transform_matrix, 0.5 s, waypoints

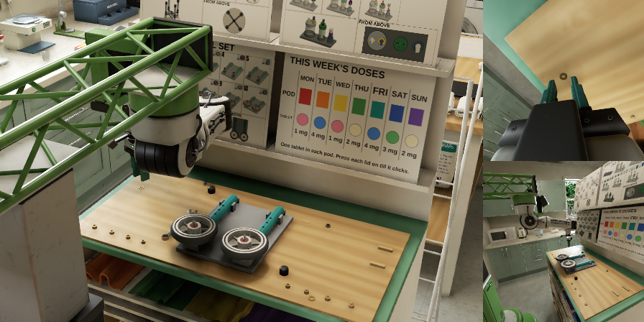R 775 387 58, -1 0 -100, -34 -94 0, 30. Base. Camera -693 -661 1059, 80 38 -47, 43 -90 1
matrix: 0.939 -0.344 -0.006 0.775 -0.344 -0.939 -0.002 0.387 -0.005 0.004 -1.000 0.058; gripper: 0.030
base: 0.000 0.000 0.000

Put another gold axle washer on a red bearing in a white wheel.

matrix: 0.939 -0.344 0.001 0.774 -0.344 -0.939 0.004 0.388 0.000 -0.004 -1.000 0.020; gripper: 0.000
